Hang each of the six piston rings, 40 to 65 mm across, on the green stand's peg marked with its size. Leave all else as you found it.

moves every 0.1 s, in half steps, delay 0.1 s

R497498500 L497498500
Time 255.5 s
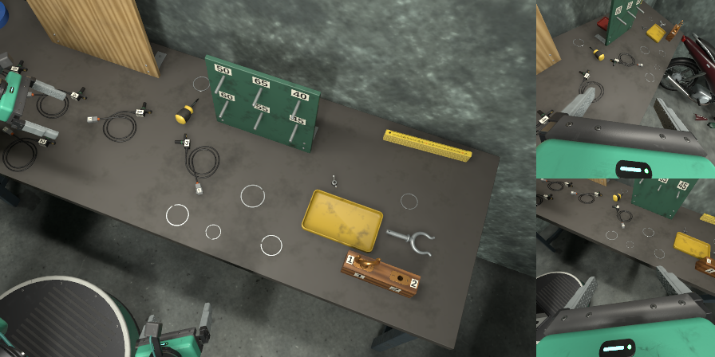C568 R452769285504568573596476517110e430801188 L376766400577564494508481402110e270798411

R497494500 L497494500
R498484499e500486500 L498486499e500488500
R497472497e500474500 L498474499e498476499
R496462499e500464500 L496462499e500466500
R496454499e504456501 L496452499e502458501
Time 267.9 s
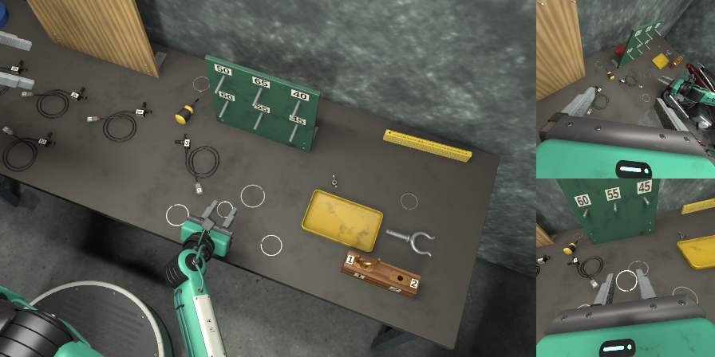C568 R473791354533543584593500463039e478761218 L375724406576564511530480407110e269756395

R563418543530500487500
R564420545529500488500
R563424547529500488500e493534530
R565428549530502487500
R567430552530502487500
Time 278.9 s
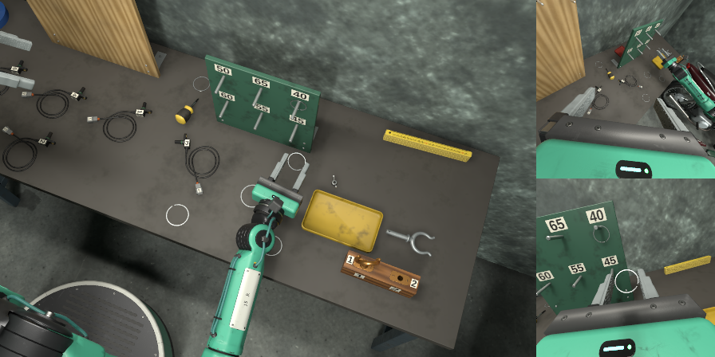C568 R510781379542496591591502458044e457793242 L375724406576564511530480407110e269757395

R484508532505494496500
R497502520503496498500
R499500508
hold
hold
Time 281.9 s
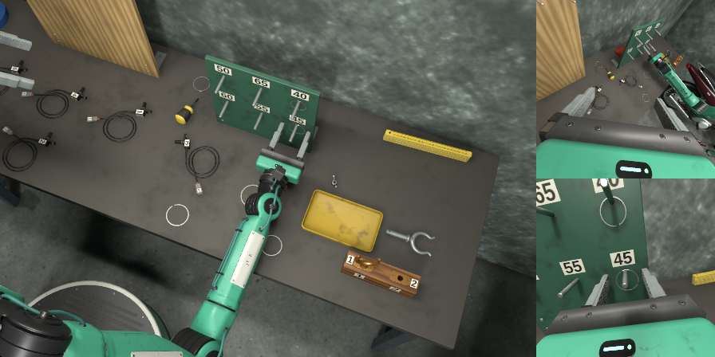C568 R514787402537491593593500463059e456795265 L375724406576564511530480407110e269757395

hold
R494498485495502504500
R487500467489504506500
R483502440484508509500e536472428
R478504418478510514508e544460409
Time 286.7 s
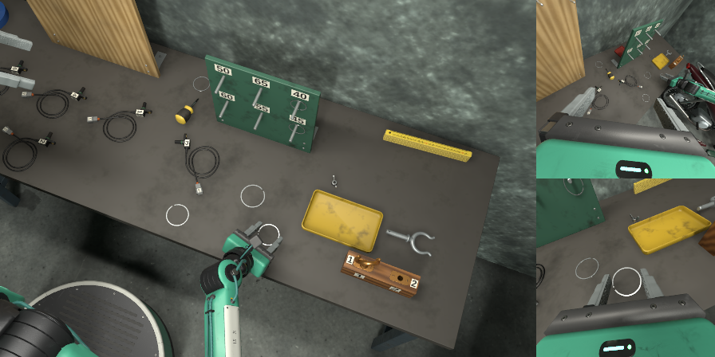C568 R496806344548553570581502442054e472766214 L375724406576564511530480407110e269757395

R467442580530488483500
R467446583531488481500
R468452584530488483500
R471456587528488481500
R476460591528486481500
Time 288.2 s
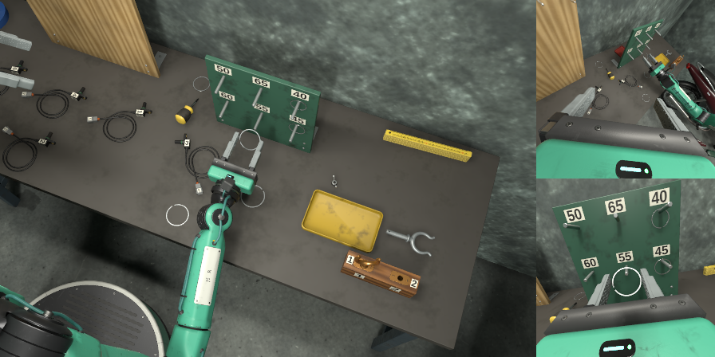C568 R485783393536492593593500464054e447800252 L375724406576564511530480407110e269757395

R504500509
R509500526
R514504542
R517508550
R518508547
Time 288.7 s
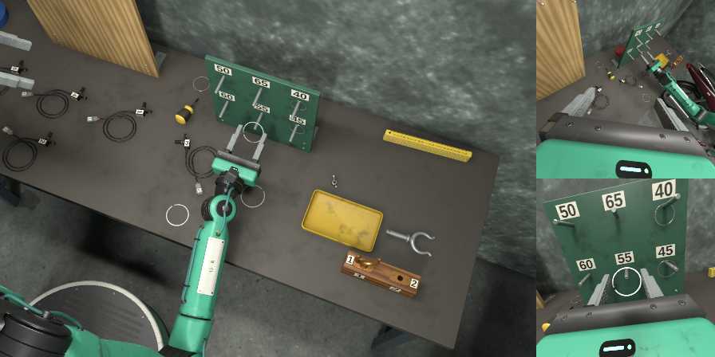C568 R489785402536492593593500464054e447800260 L375724407576564511530480407110e269757395

R516508541
R511510532
R508510524
R506508515
R503502508500500500515
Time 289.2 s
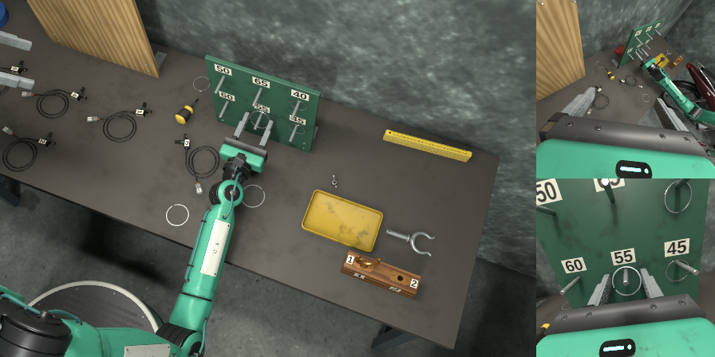C568 R492787411536491593593500463054e446801270 L375724407576564511530480407110e269757395

hold
hold
R499500498
hold
hold
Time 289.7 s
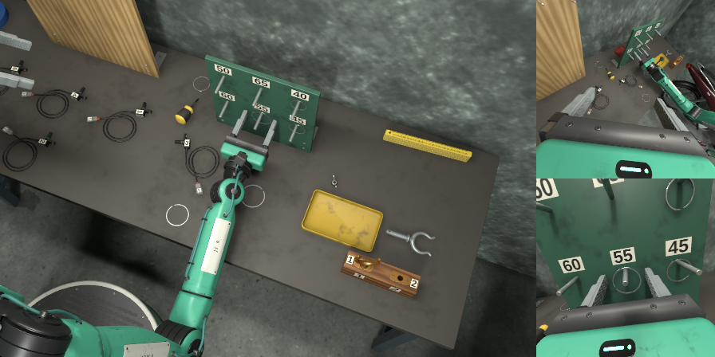C568 R492788411536492593593500464069e446801271 L375724407576564511530480407110e269757395

hold
hold
R494498485496502501500
R484498469491502502500
R470498447485500506500
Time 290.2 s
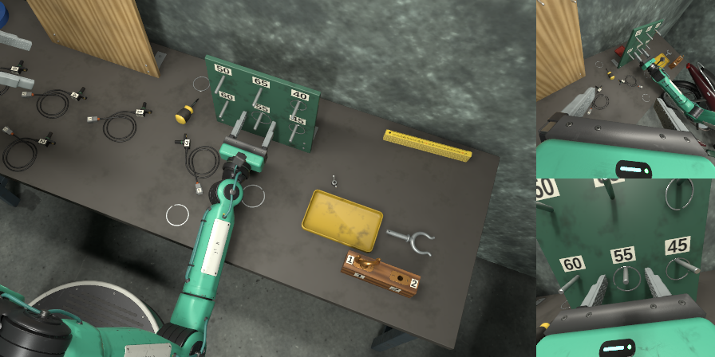C568 R490788408537495593593499463069e449799266 L375724407576564511530480407110e269757395

R455502431479500508504e575454421
R442508423474500509500e568450424
R435510424471500512506e558452434
R429510426471500512500e546456445
R426512428471500512505e535464456
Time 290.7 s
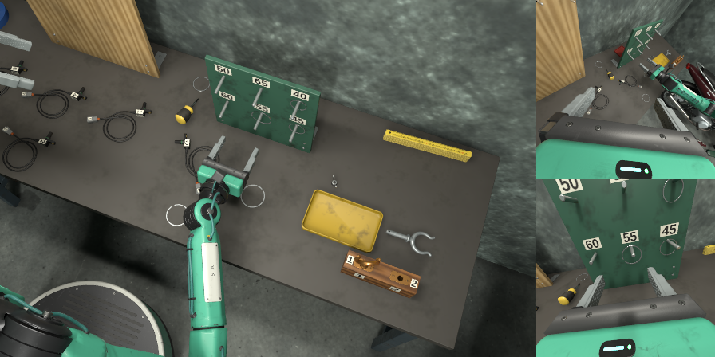C568 R475791388537521591593500463080e466787246 L375724406576564511530480407110e269757395

R424512429471500512500e525472466
R423514431471500512505e515480474
R422518433473500510500e507488480
R422522433473500510500e499496486
R421526435471500512500e491506492
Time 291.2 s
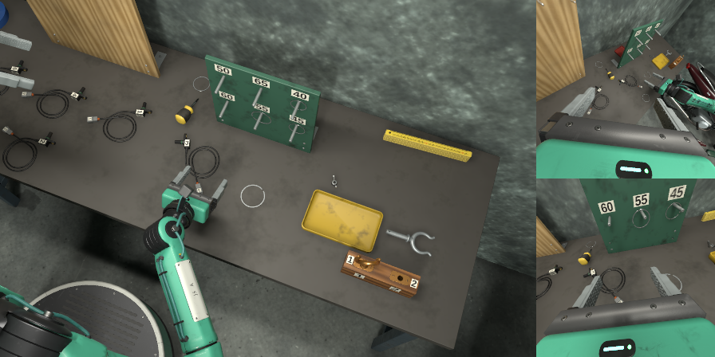C568 R454796369533547582593500463090e469782238 L375724406576564511530480407110e269757394

R422532436471500512500e485512496
R432538446474500509500e482516499
R446542458479500508500e480518500
R462540473485500506500
R481532484491500504500
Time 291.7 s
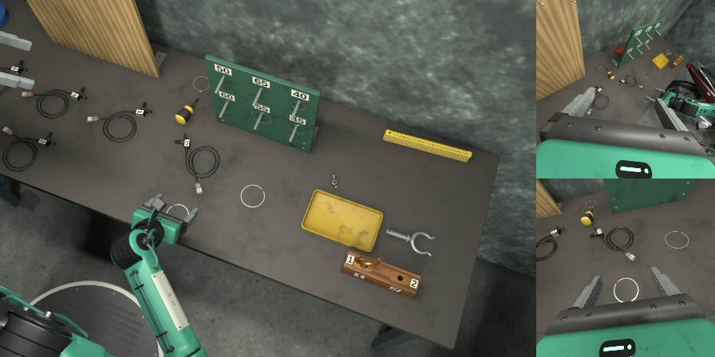C568 R438806356528566569593499463090e465786236 L375724407576564511530480407110e269757394

R492520493
R496508498498500501500
hold
R500500500
hold
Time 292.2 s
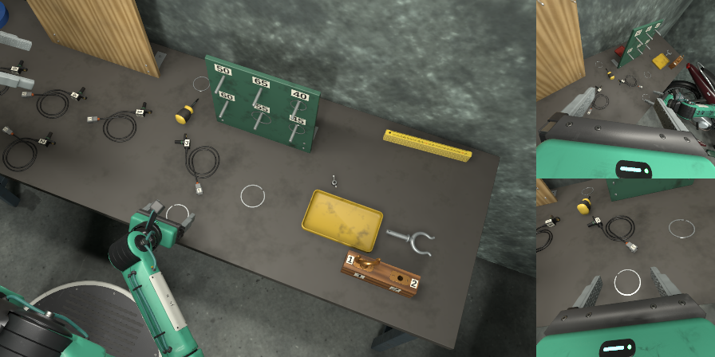C568 R437810355527568568593499463090e464786236 L375724407576564511530480407110e269757395

hold
R500508503500500500489
R499520506500500500485
R499530506
R501536504
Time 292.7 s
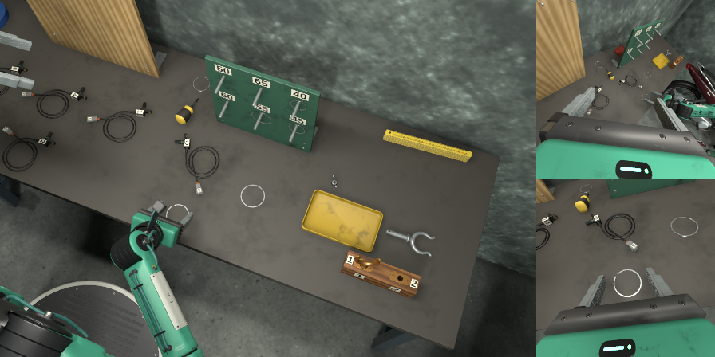C568 R437814357527568568593500463075e463787236 L375724407576564511530480407110e269757395

R500530503
R497516500
R499506498
hold
hold
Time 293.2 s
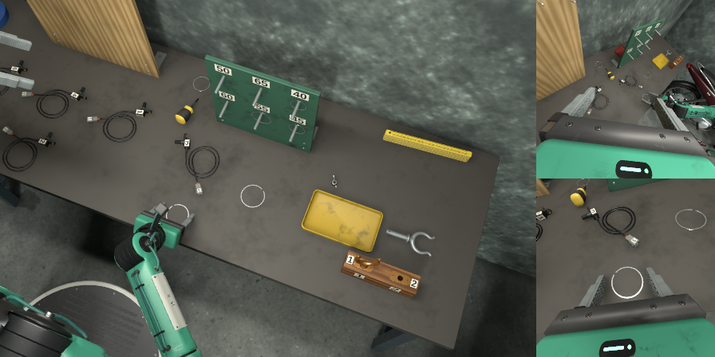C568 R437818357527568568593500463074e462787236 L375724406576564511530480407110e269757394

hold
R499504498500500500494
hold
R502504496
hold
R502504496496500498488
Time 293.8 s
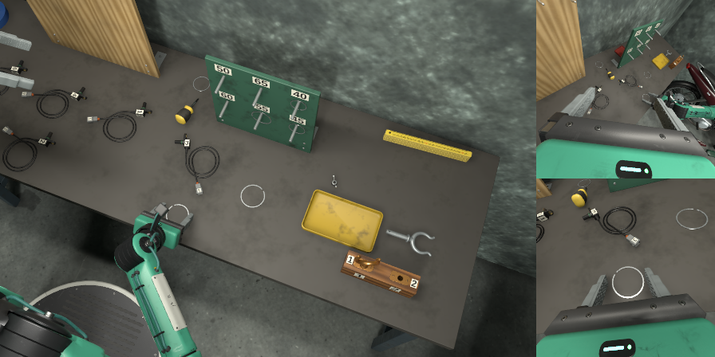C568 R437818357527567569593501463069e462787235 L374724407576564511530480407110e269757394

hold
hold
hold
R502504499499502498497
hold
R500504497499500498497
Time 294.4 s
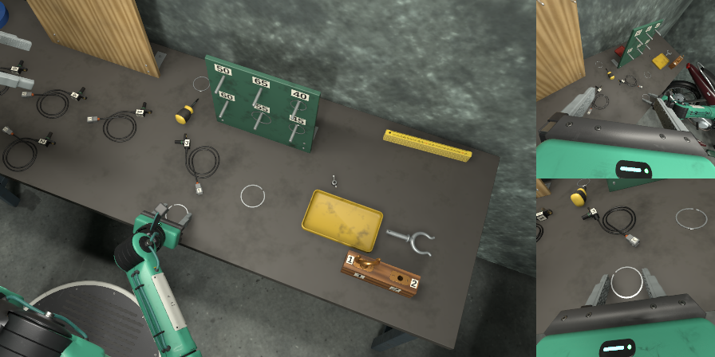C568 R437818357527568568593501463059e462788236 L374724406576564511530480407110e269757395

R500504497499500498497
R500504497499500498497
R500504497497500500497
R500504497497500500497
hold
R502496499500500497500
R501480502508500497500e495504496
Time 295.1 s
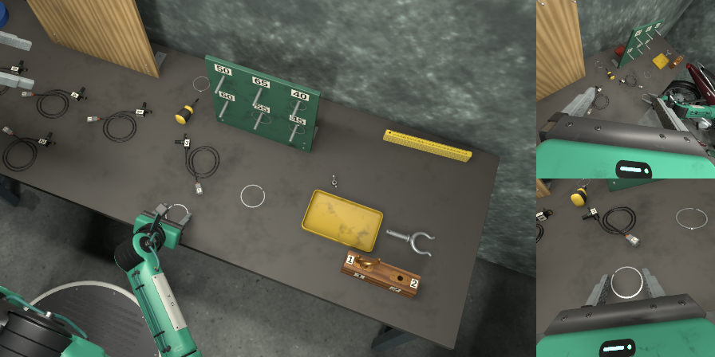C568 R437818357527568568593501463059e462787235 L374724407576564511530480407110e269757395

R507458512515500494497e495502496
R516440528523500490497e501500504
R527432545529500488497e502502513
R534436555530500487500e499508518
R536442561532500486500
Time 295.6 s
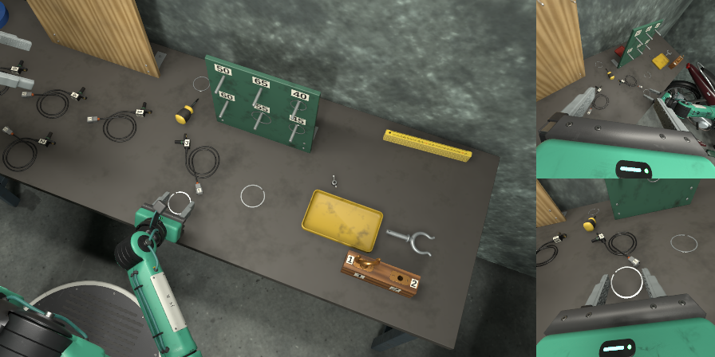C568 R442805365531551580593501463059e462788237 L375724406576564511530480407110e269757395

R538446564535500486500
R539448565533500487500
R539452565532500486500
R541456567532500486497e472526539
R539462568532498486497e461532542
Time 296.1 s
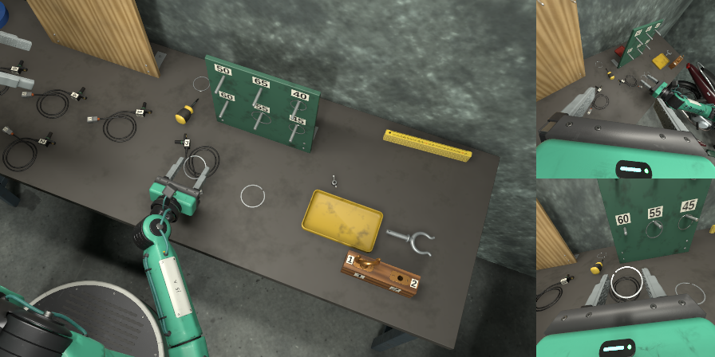C568 R453791384536521591593500463059e458793246 L375724407576564511530480407110e269756395

R538466564530500487500e457534545
R533472557529500488500
R525480546523500490497
R515488534515500494500
R508492521508500497497
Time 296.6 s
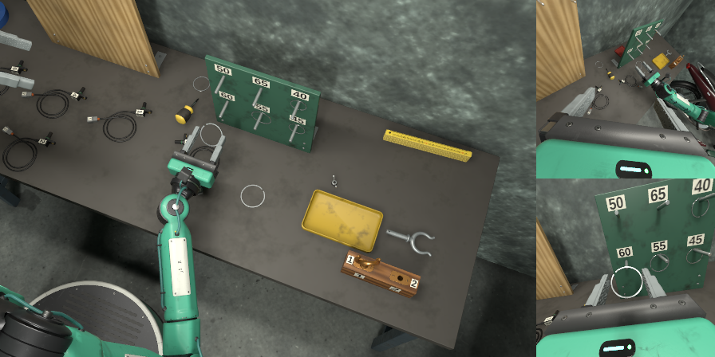C568 R462784400537494593593500463059e446801257 L375724407576564511530480407110e269756395

R506496511
R502498503
hold
hold
R503498508
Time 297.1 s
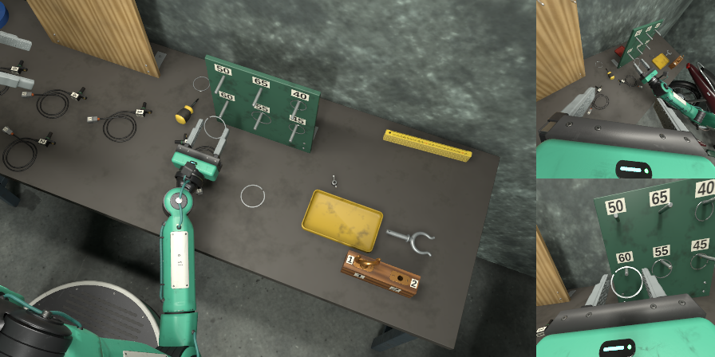C568 R463783402537492593593500463059e445801259 L375724407576564511530480407110e269757395

R509498518
R514502532
R517508540
R516508541
R515508539
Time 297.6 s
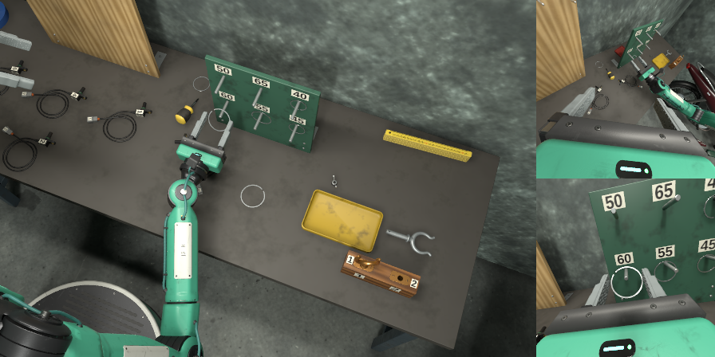C568 R467784410537491593593500463059e445801268 L375724407576564511530480407110e269757395

R513508533
R509510526
R507512520
R508508517
R504504512
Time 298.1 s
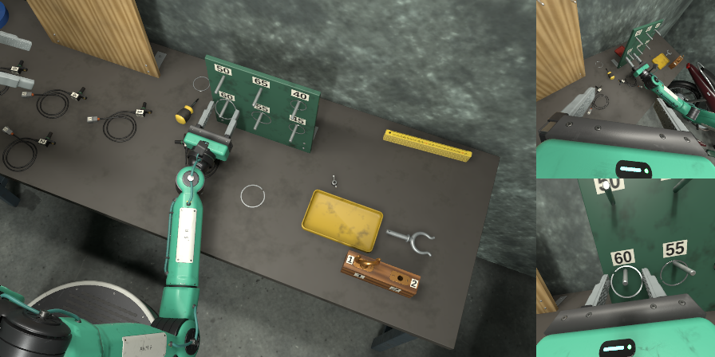C568 R470787419537491593593500463059e442801275 L375724407576564511530480407110e269757395

R504502505501500502515
hold
hold
R499498498
hold
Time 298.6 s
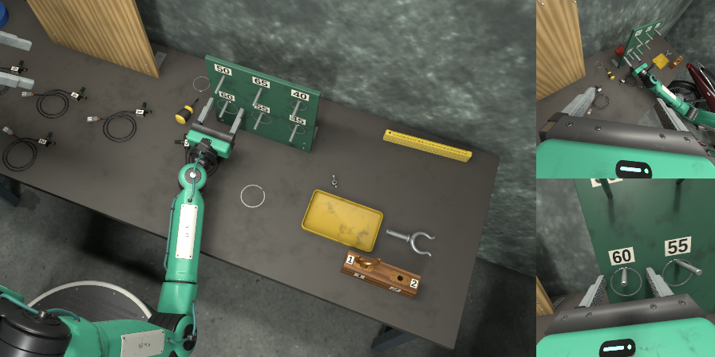C568 R470788420537491593593500463074e442802276 L374724407576564511530480407110e269757395

hold
R493498488496502501500
R485500476491504504500
R468504464486508511500
R447512460479512516500
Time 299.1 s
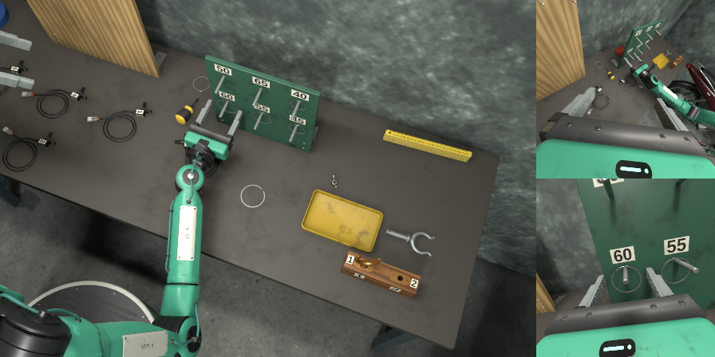C568 R468788417539497592592501461074e447800272 L375724407576564511530480407110e269757395

R430520477475514516500e492504509
R425524504473514518503e469510541
R437526535472514519500e458504574
R453526558472514519500e458496597
R469526571472514519500e458486610
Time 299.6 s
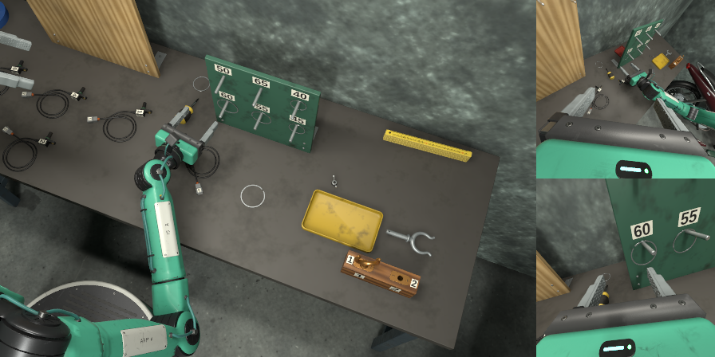C568 R451795418549526583586505449077e440800285 L374724407576564511530480407110e269756395

R480524573472514519500e459476611
R488520574473514518500e462466612
R494522575473514518503e462456612
R497524575472514519500
R500522573473512518500
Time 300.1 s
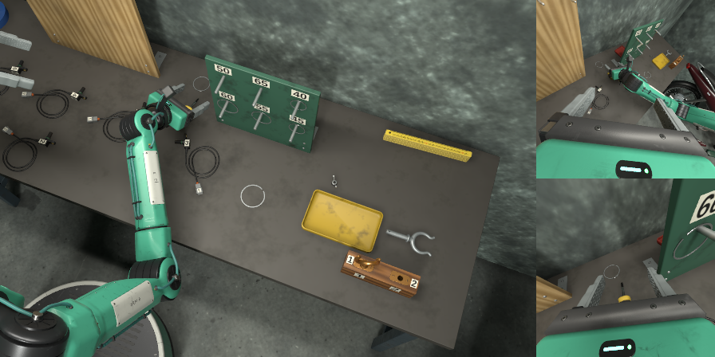C568 R447802439552554566577503436080e429790315 L374724407576564511530480407110e269756395

R503522563476512515500
R504522552479510516500
R502518536484508512500
R502514523490506507500
R504508512
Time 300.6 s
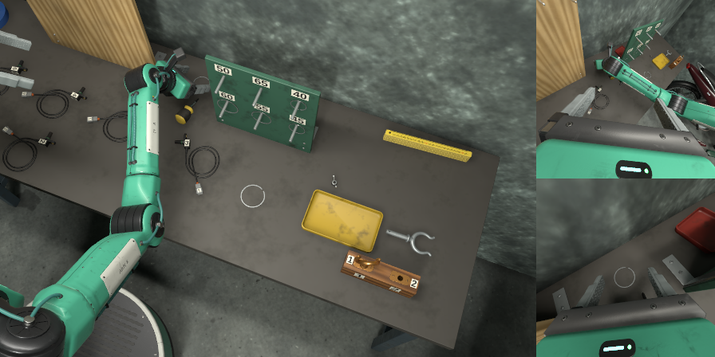C568 R448809455549572548570499429080e423774336 L374724407576564511530480407110e269756395

R504502505
R504500499
hold
hold
hold
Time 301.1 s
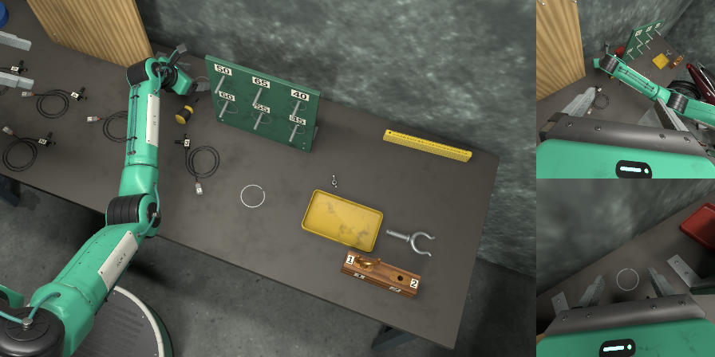C568 R448810457549573548570499429080e422772337 L374724407576564511530480407110e269756395

R500498497
hold
R502498496
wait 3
R506506501500500500486
R508518504501500502483
R508528504
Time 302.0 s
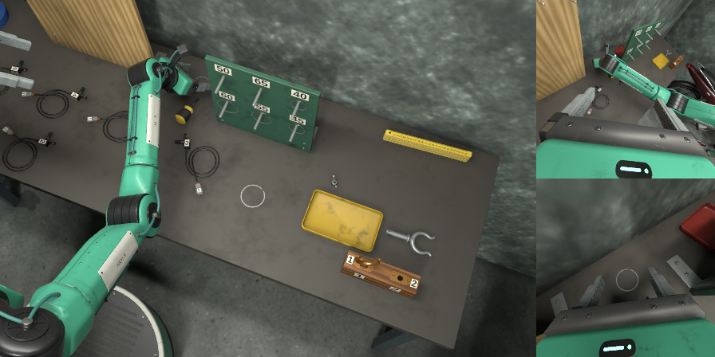C568 R449811457549573548570499429065e422772337 L374724407576564511530480407110e269756395

R507532502
R503524500
R500512497
R500504497
R499504496
